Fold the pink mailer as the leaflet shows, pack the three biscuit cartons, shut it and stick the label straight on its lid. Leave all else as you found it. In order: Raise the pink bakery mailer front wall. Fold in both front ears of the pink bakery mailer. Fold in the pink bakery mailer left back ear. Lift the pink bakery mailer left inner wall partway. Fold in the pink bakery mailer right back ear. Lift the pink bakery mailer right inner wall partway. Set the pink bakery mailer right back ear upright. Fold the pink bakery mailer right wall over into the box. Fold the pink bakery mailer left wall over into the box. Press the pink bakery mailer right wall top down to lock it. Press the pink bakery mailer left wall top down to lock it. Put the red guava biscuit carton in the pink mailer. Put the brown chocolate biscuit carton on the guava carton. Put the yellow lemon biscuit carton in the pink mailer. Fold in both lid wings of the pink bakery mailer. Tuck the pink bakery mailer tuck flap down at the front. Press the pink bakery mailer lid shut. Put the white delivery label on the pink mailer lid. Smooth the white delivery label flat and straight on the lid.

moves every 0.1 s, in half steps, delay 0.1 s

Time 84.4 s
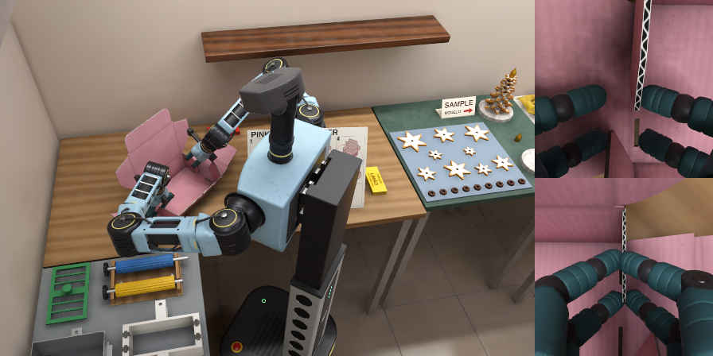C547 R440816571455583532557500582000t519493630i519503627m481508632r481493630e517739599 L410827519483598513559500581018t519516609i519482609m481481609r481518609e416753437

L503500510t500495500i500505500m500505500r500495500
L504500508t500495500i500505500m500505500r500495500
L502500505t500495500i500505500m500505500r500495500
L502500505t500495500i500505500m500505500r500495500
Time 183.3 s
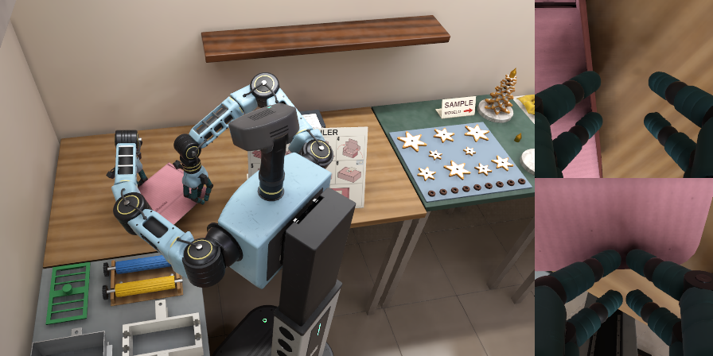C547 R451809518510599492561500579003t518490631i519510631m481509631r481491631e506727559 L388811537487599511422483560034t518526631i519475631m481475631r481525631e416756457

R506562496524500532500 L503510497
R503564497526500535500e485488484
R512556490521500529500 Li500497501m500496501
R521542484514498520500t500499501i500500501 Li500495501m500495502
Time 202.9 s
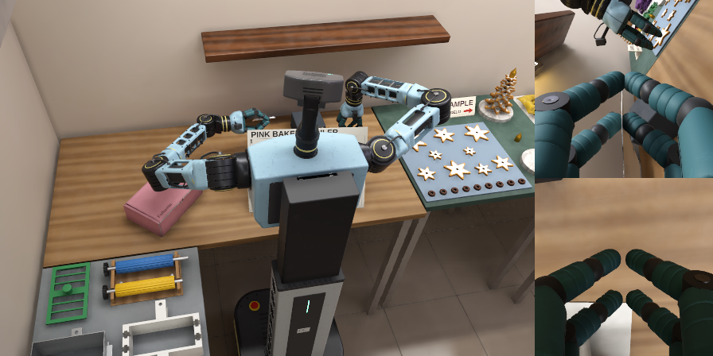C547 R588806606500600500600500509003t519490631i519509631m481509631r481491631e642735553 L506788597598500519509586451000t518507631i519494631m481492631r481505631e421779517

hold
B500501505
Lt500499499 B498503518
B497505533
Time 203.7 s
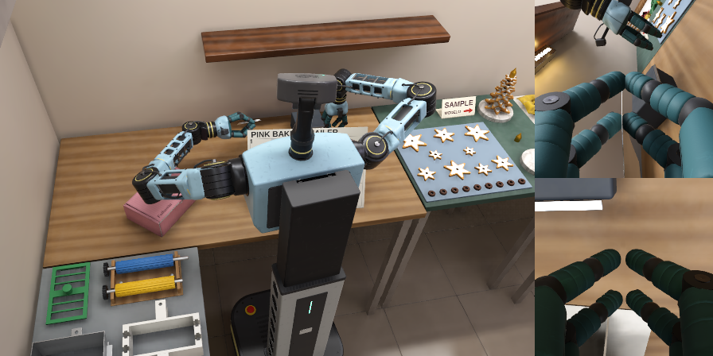C547 R573805609500600500598500519003t519490631i519509631m481509631r481491631e632735562 L492788592596500528515586452000t518507630i519494631m481492631r481505631e416779504

hold
B500500502
B499501504
B499501505
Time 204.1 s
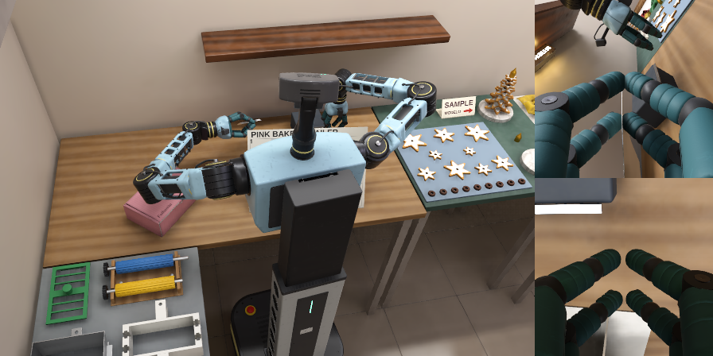C547 R573806609500600500598500519003t519490631i519509631m481509631r481491631e632735562 L492788592596500529514586452000t518507630i519494630m481492631r481505631e416779504

B499501506
B500501507
B500501508
B499501509
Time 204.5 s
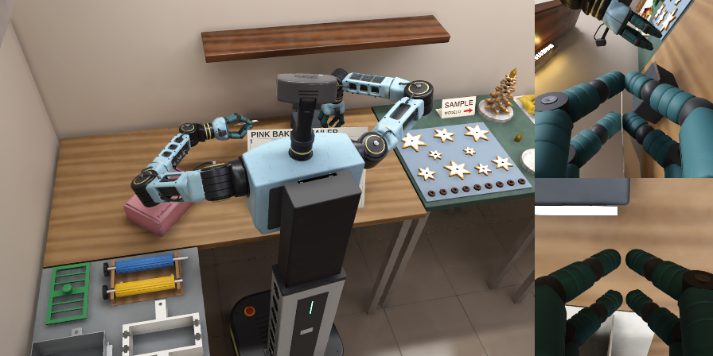C547 R570806609500600500598500521003t519490631i519509631m481509631r481491631e630735564 L490788591595500531515586452000t518507630i519494630m481492631r481505631e415779501

B499502510
B499502511
B499502512
B499502512
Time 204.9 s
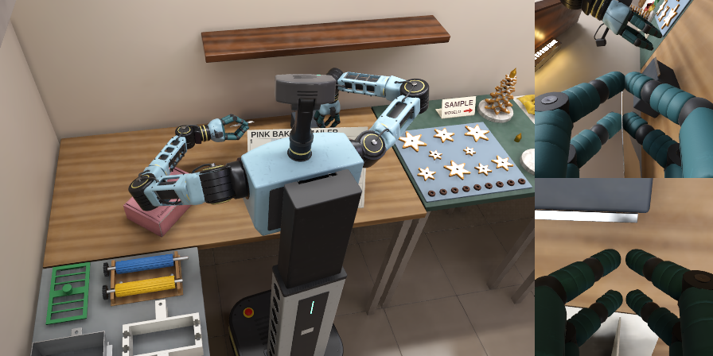C547 R566806610500600500597500524003t519490631i519509631m481509631r481491631e627735566 L486788589594500533517586453000t518507630i519494630m481492631r481505631e414779497

B499502513
B499502514
B499502515
B499502515
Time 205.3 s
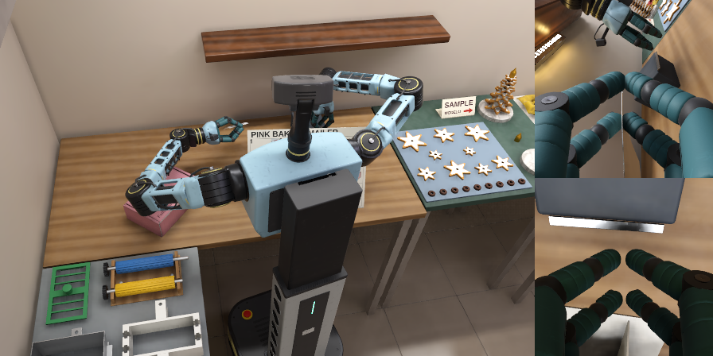C547 R559806610500600500596500529003t519490631i519509631m481509631r481491631e622735570 L480788586593500538519586453000t518507630i519494630m481492631r481505631e413779490

B498502516
B498502516
B499503517
B499503517
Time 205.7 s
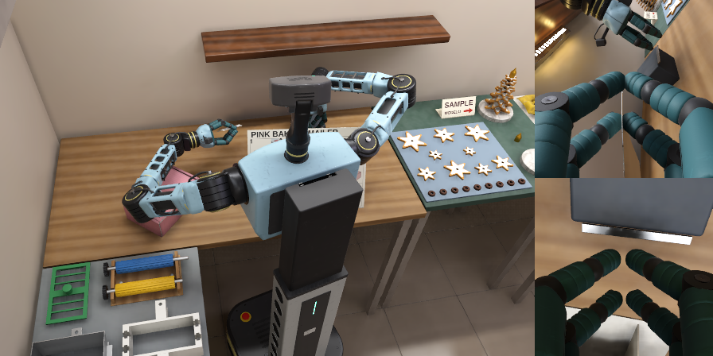C547 R552806610500600500594500533003t519490631i519509631m481509631r481491631e617735573 L474788582591500542521587455000t518507630i519494630m481492631r481505631e411779484

B498503518
B498502518
B499502518
Li500504498 B499503518
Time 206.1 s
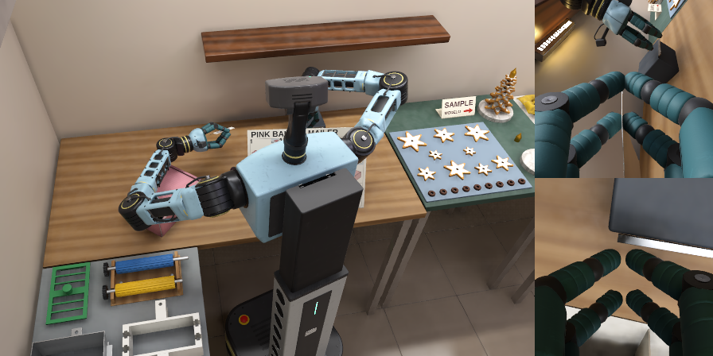C547 R545806610500600500593500538003t519490631i519509631m481509631r481491631e612735575 L469788578589500546523586456000t518507630i519494630m481492631r481505631e411779478

B498503519
B498503519
Li500504499 B499502518
B499503518
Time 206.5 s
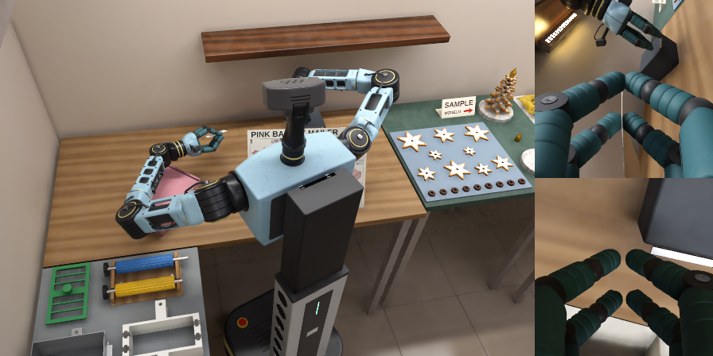C547 R537806610500600500590500543003t519490631i519509631m481509631r481491631e606735579 L462788574586500551526586457000t518507630i519494630m481492631r481505631e410779470

B498503518
B498503518
B498502518
B499502518
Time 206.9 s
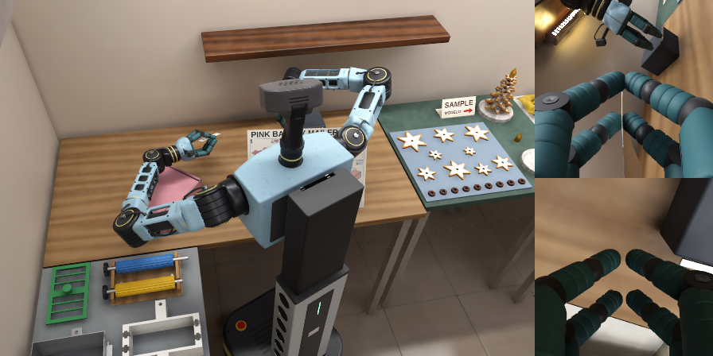C547 R528806609500600500588500548003t519490631i519509631m481509631r481491631e598735582 L456788568583500556528586459000t518507630i519494631m481492631r481505631e410779461

B499502517
B499503516
B498503516
B498502516
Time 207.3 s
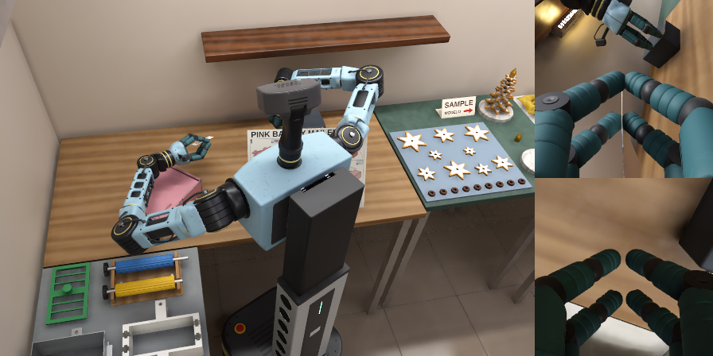C547 R522806608500600500586500552003t519490631i519509631m481509631r481491631e593735584 L451788564580500560530586460000t518507630i519494631m481492631r481505631e410779456

B499502515
B499502514
B499502513
B499502513
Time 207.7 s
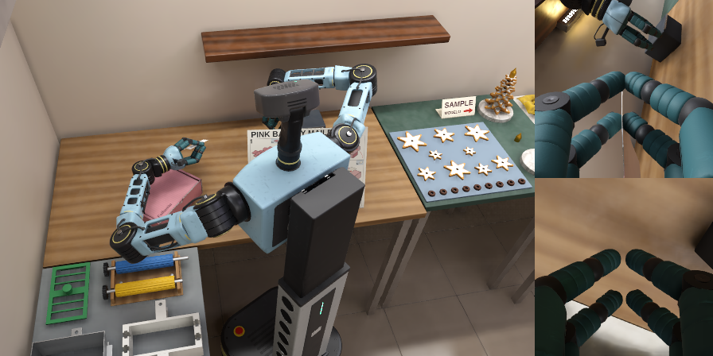C547 R515806606500600500583500556003t519490631i519509631m481509631r481491631e588735586 L447788560577500563532586461000t518507630i519494631m481492631r481505631e411779449

B499502512
B499502511
B499501510
B499501510
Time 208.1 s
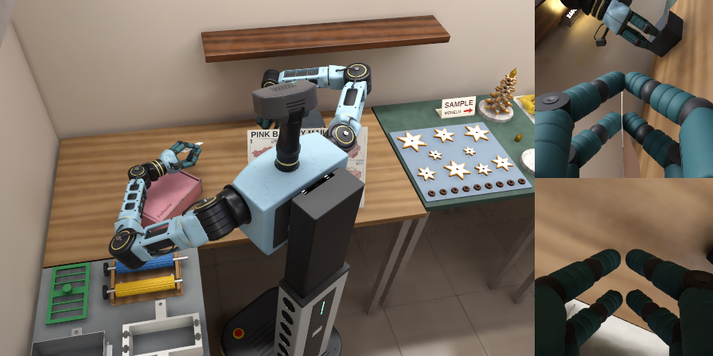C547 R510806605500600500581500559003t519490631i519509631m481509631r481491631e583735587 L443788555575500566533586462000t518507630i519494631m481492631r481505631e411779443

B499501509
B500501507
B500501506
Li500503498 B500501506
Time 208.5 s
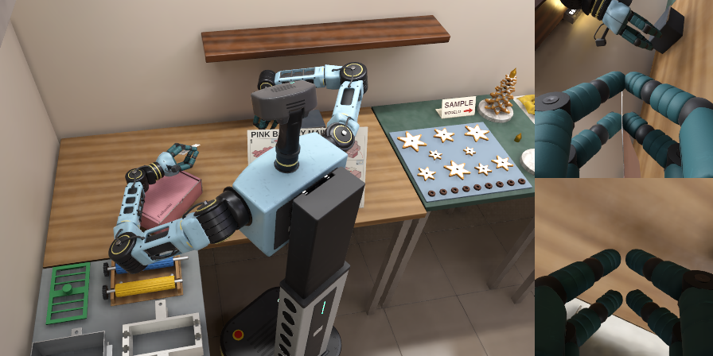C547 R507806604500600500580500560003t519490631i519509631m481509631r481491631e580735588 L442788553574500568534586463000t518507630i519494631m481492631r481505631e412779441

B499501505
B499501503
B500500502
hold
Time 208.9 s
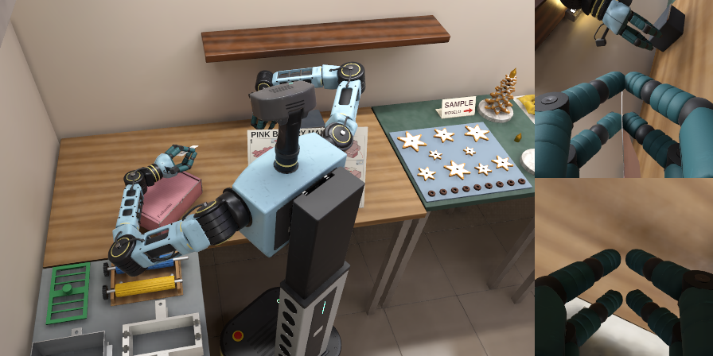C547 R505806603500600500579500561003t519490631i519509631m481509631r481491631e578735588 L440788552573500569534587464000t518507630i519494630m481492631r481505631e412779438

B500501505
B498503519
B497505537
B495507551
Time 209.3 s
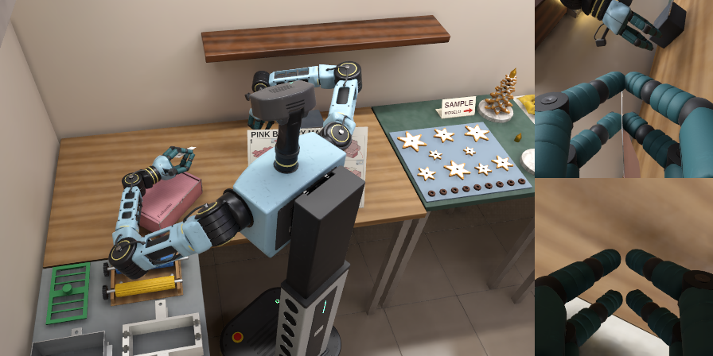C547 R500806602500600499577500564003t519490631i519509631m481509631r481491631e575735589 L437788548570500571536586465000t518507630i519494630m481492631r481505631e413780435

B495508556
B495508551
B497506537
B499503518
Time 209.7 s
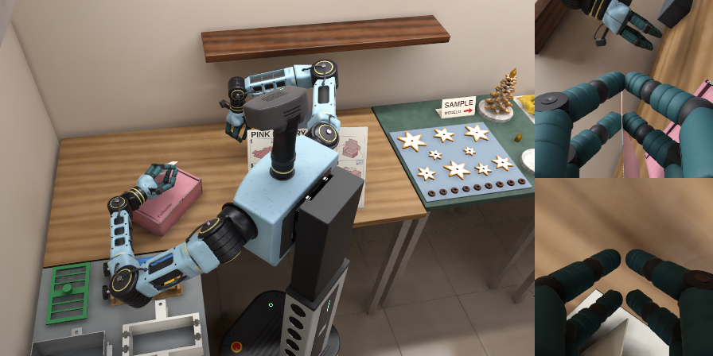C547 R479806592500600500566500575003t519490631i519509631m481509631r481491631e556735591 L425788529559500581541586471000t518507630i519494630m481492631r481505631e418779415

hold
hold
hold
hold
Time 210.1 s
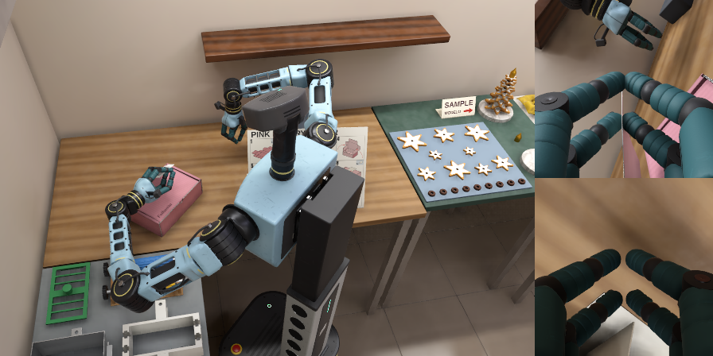C547 R477806591500600500565500576003t519490631i519509631m481509631r481491631e552735591 L424788528557500582541586471000t518507630i519494630m481492631r481505631e420779411

hold
hold
hold
hold
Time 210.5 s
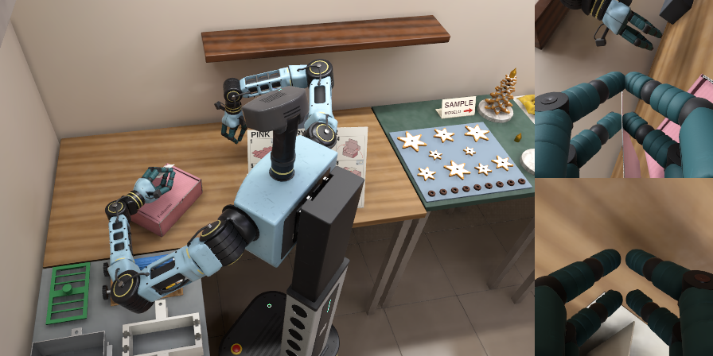C547 R477806591500600500565500576003t519490631i519509631m481509631r481491631e552735591 L424788527557500582541586471000t518507630i519494630m481492631r481505631e420779411

R452492487503494503500 L503502499500498500500
R403484475506488507500 L504506499
R359478466507482509500 L504508499500496500500
R342476459507480511500 L503510499500496500500
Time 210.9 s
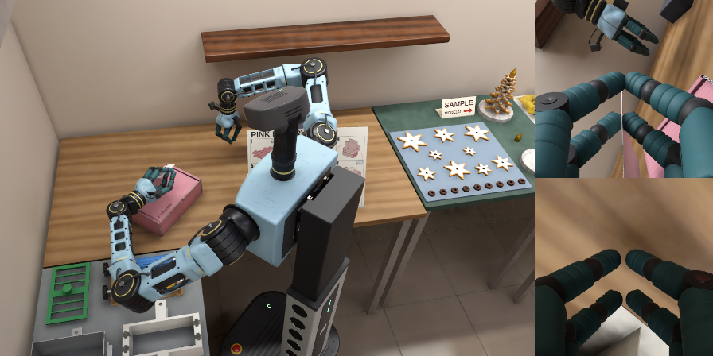C547 R466804589498600502561500579003t519490631i519509631m481509631r481491631e541732591 L425789528556500583542586472000t518507630i519494630m481492631r481505631e420780411

R344480449507482511500 L504510499500496500500
R350482439507484511500e366490459 L507510498500496500500i500504498
R360486423505488510500e367496449 L509510499500496500500
R365490408504492508500e371500438 L507510498500494500500i500504499
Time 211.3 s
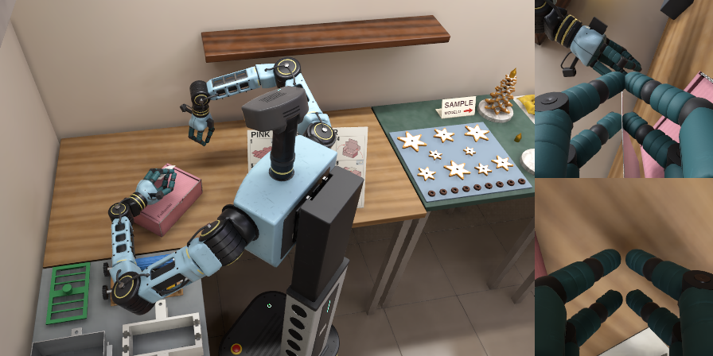C547 R441801580494600504554500584003t519490631i519509631m481509631r481491631e519731585 L425791528554500584542586473000t518507630i519494630m481492631r481505631e421781410

R373496394e376506427 L506510500
R383500389 L504508499500496500500
R418500415 L504506499
R457500450
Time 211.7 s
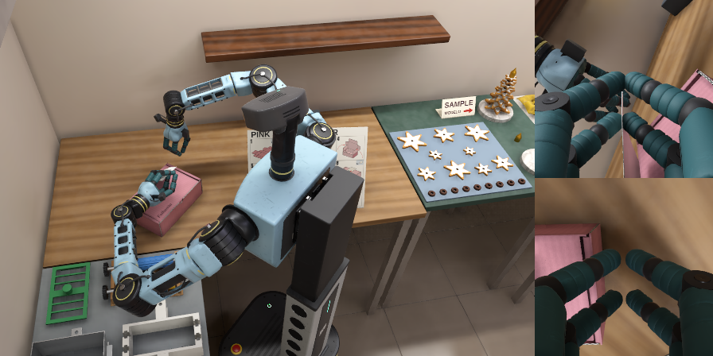C547 R422801564493600505552500585003t519490631i519509631m481509631r481491631e501732574 L426792528552500585543586474000t518507630i519494631m481492631r481505631e421781409

R484498479
hold
hold
hold
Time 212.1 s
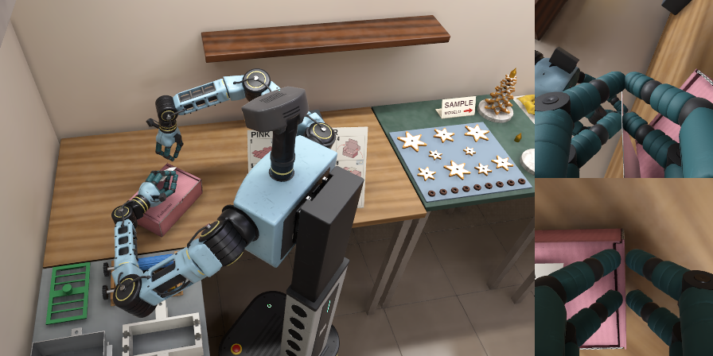C547 R420801562492600505552500585003t519490631i519509631m481509631r481491631e499732572 L426793528552500585543586474000t518507630i519494631m481492631r481505631e422782409

hold
hold
R504500501 L504498501
hold
hold
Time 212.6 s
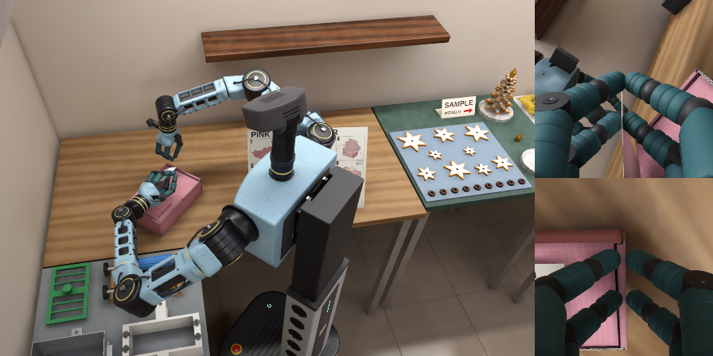C547 R420801562491600505552500585003t519490631i519509631m481509631r481491631e499732572 L426792528552500585543586474000t518507630i519494631m481492631r481505631e422782409

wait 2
R500498494 L504510499
R495498485 L504520499
R486500469 L508528496496498494500
R476502455 L511528493491498488500
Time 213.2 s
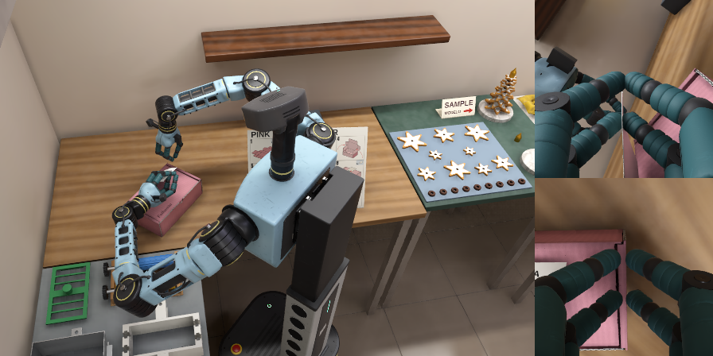C547 R419801561491600505552500585003t519490631i519509631m481509631r481491631e499732572 L426794528552500585543586474000t518507630i519494631m481492631r481505631e422782409

R466504441 L514526492489500483500
R460506430 L514524492488500481500
R457510425 L511522493490500481500
R460512428 L510518495490500486500
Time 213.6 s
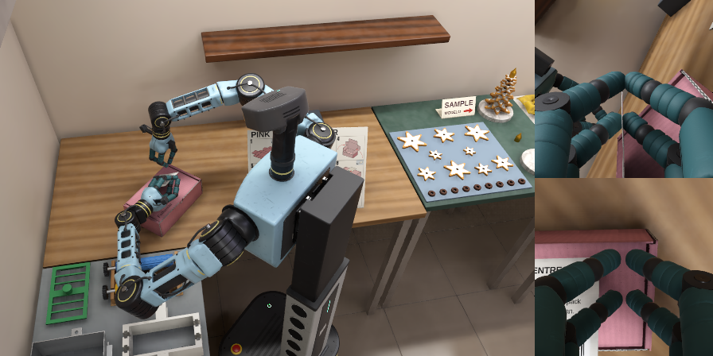C547 R414802552492600505552500585003t519490631i519509631m481509631r481491631e491734563 L428799527552500586551580469000t518507630i519494631m481492631r481505631e423783408

R466516441
R476516455
R488514474
hold
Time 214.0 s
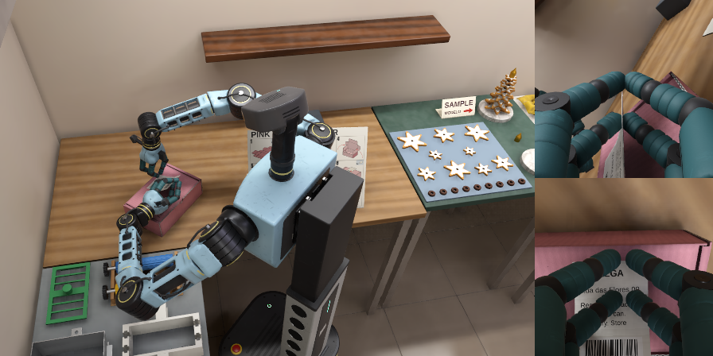C547 R408804543492600505552500585003t519490631i519509631m481509631r481491631e487737557 L428801527552500586555577467000t518507630i519494631m481492631r481505631e423784408

R501502496
hold
hold
hold
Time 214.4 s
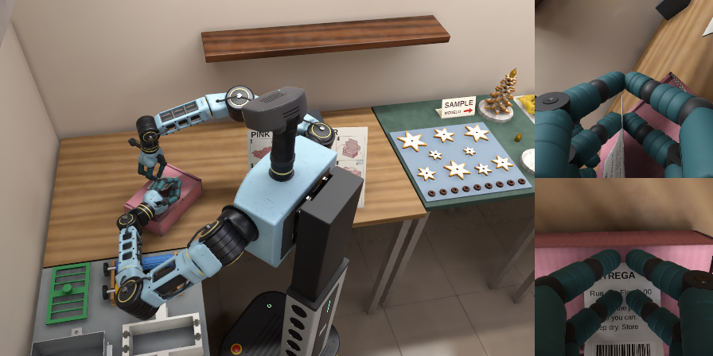C547 R407806541492600505552500585003t519490631i519509631m481509631r481491631e486737556 L428801527552500586555577467000t518507630i519494631m481492631r481505631e423784408

R500510500
R499522502
R499532502 L502500501
R502532501 L499500502
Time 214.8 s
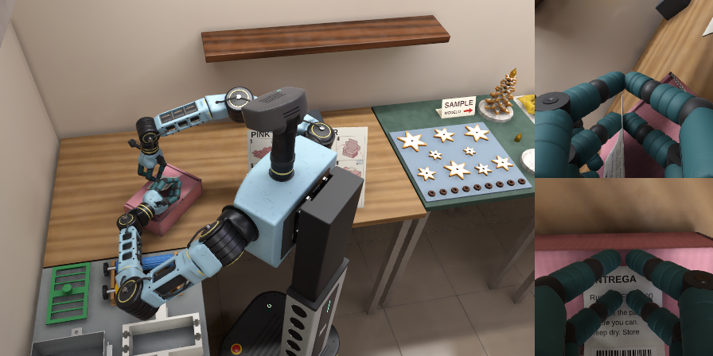C547 R407808541492600505552500585003t519490631i519509631m481509631r481491631e485739555 L428801527552500586555577467000t518507630i519494631m481492631r481505631e423784408

R502526501 Li500503498
R504520501 L499498502
R504514499
hold
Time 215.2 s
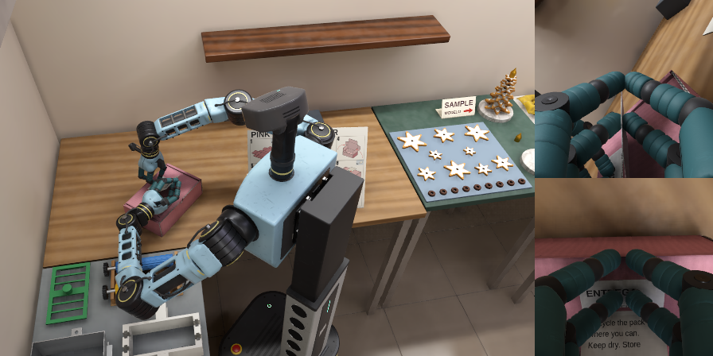C547 R407811541492600505552500585003t519490631i519509631m481509631r481491631e485741555 L428801527552500586555577467000t518507630i519494630m481492631r481505631e423784409

hold
Rm500501501r500499501 Lr500496498
Lt500503500i500498500m500500499r500500499
Rr500498501 Lt500511501i500489501m500494500r500508500
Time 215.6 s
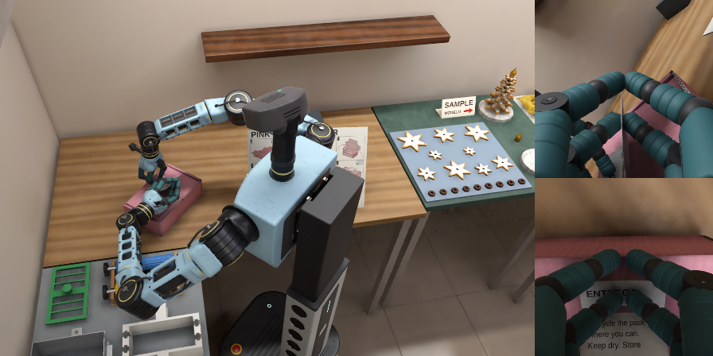C547 R407811541492600505552500585003t519490631i519509631m481509631r481491630e485741555 L428801527552500586555577467000t518508630i519494630m481492630r481506631e423784409

Lt500515501i500484501m500489501r500513500
Lr500513501
Lt500506500r500512500
L504500501t500501500i500497500r500509500
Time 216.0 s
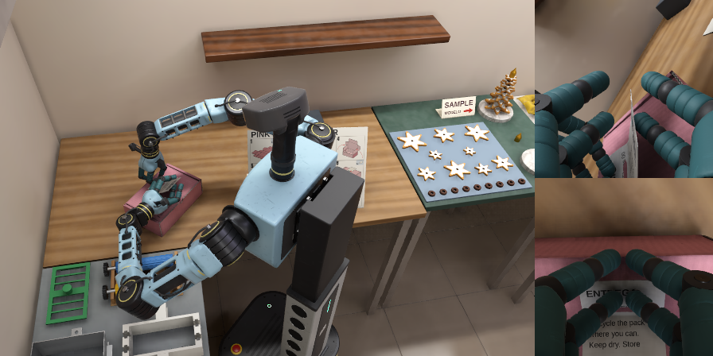C547 R407811541492600505552500585003t519490631i519509631m481509630r481491630e485741555 L428801527552500586555577467025t518521631i519480631m481483631r481516631e423784409

Rm500502502r500498502
Rr500497502 Lt500499500i500501500
Lt500499500
L504498499t500499500r500501501
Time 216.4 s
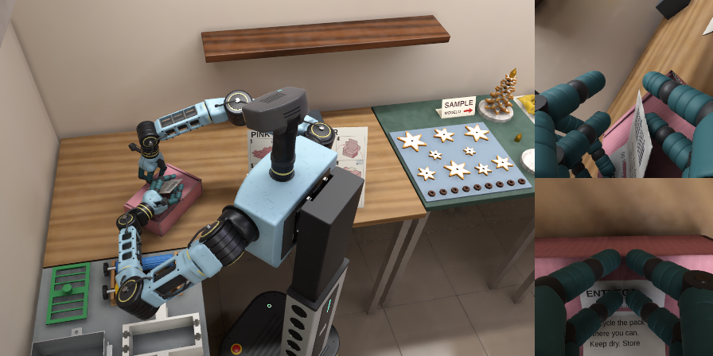C547 R407811541492600505552500585003t519490631i519509631m481509631r481491631e485741555 L428801527552500586555577467026t518521631i519479631m481481631r481522630e423784409

L504496499t500499500i500501500r500500501
L505496498t500499500i500501500r500499501
L510496497t500499500i500502500r500499501
Rm500503501r500496502 L514496490t500499500i500501500r500499501
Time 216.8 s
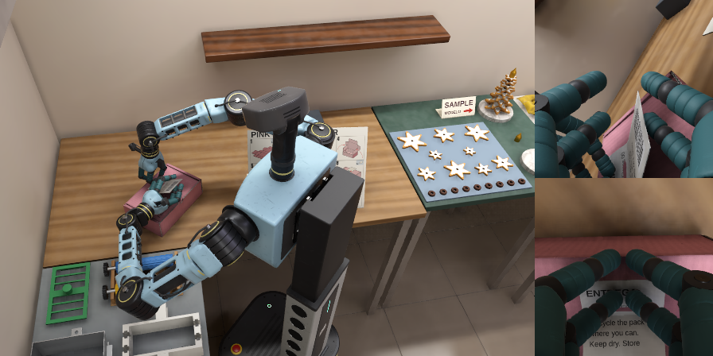C547 R407811541492600505552500585003t519490631i519509631m481509631r481491631e485741555 L428801527552500586555577467024t518520631i519480631m481481631r481521631e423783408

L524494481r500499501
Rm500503502 L534492472r500499500
R501510503 L538490461
Rm500504502 L537488450
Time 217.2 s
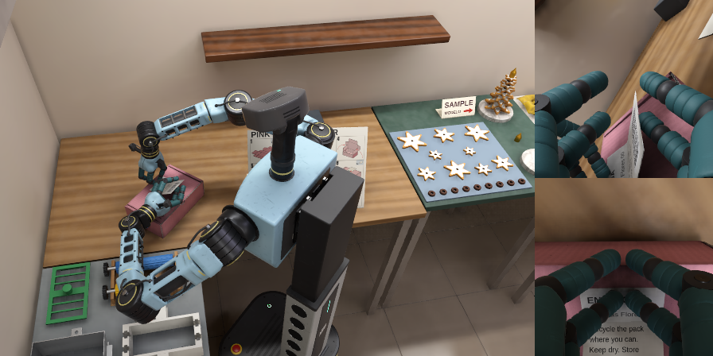C547 R407811541492600504552500585003t519490631i519509631m481509631r481491631e485741555 L432800523552500586555577467022t518519631i519481631m481481631r481519631e424782404

Rm500503501 L520488433501500503500
R501512503 L503484416504500506500
L484478403507502509500
L470474391509502512500
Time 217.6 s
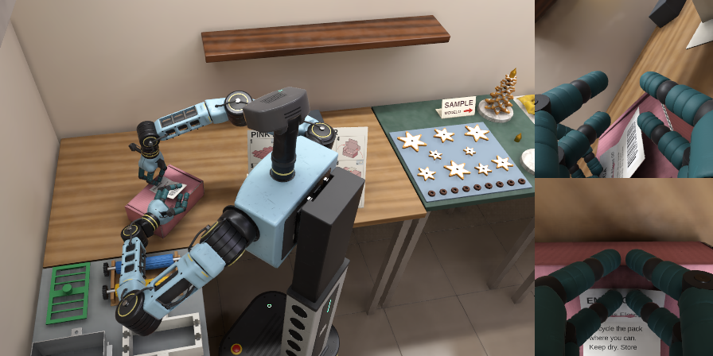C547 R407811541492600504552500585003t519490631i519509631m481509631r481491631e485741555 L434797510551500586553579468022t518519631i519481631m481481631r481519631e427777393

L458468389510502514500
Rm500503502 L454466394510502514500
L465472426509502512500
Rr500495502 L481484459
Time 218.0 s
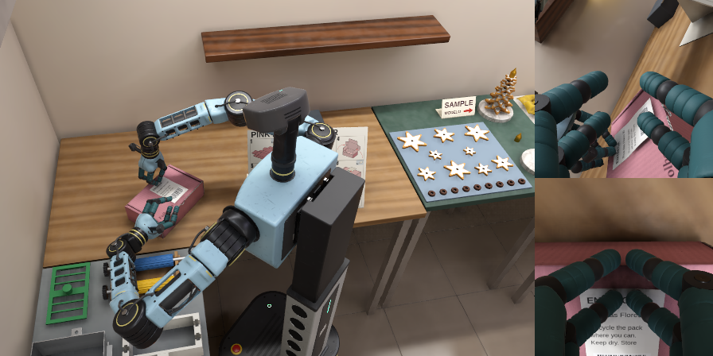C547 R407811541492600504552500585003t519490631i519509631m481509631r481491631e485741555 L427793493551500586547584472022t518519631i519481631m481481631r481519631e430766382

hold
hold
Rm500504502
hold
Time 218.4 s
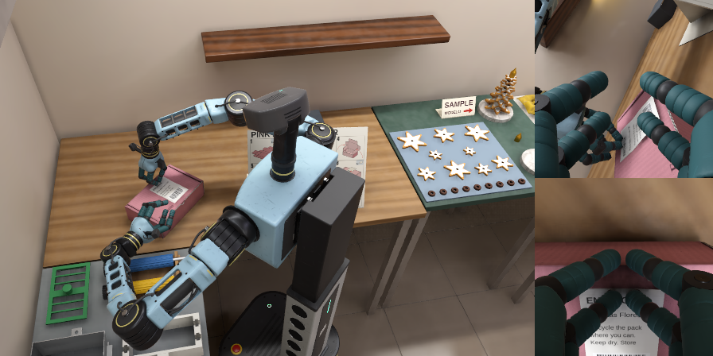C547 R407811541492600504552500585003t519490631i519509631m481509631r481491631e485741555 L426792492552500585545585473022t518519631i519481631m481481631r481519631e430764381

hold
Rr500495502
Rm500505502 L499502502
hold
hold
L501500503
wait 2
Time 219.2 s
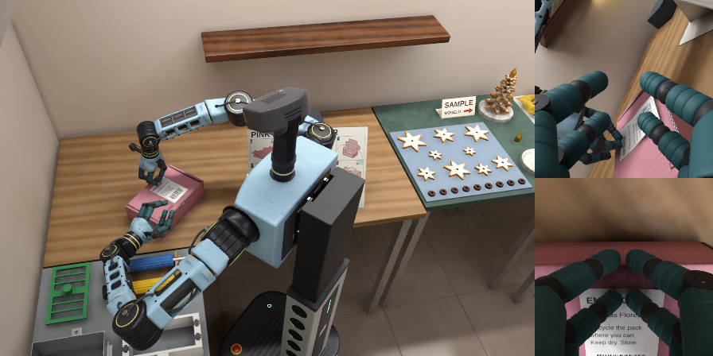C547 R407811541492600505552500585003t519490631i519509631m481509631r481491631e485741555 L426792492552500585545585473022t518519631i519481631m481481631r481519631e430765381

R505494498m500506502
R511478493501502503500
R525470484r500495503
R544468473m500501500r500499500
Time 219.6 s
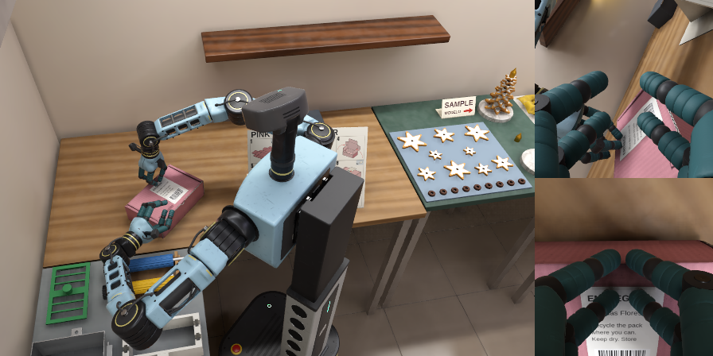C547 R408809540492600505553500585003t519490631i519509631m481514632r481487633e486739556 L425792492552500585546585472022t518519631i519481631m481481631r481519631e430765381

R557484466m500497499r500503499
R560502464m500496498r500504498
R546520474m500496499
R529528485e504498506
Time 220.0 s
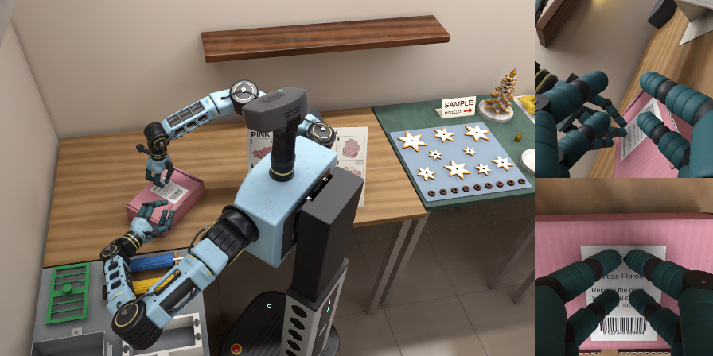C547 R415808536490599505553500585003t519490631i519509631m481511631r481489632e489735561 L426792492552500585546585473022t518519631i519481631m481481631r481519631e430764381

R515530493
R510524497
hold
R506508500
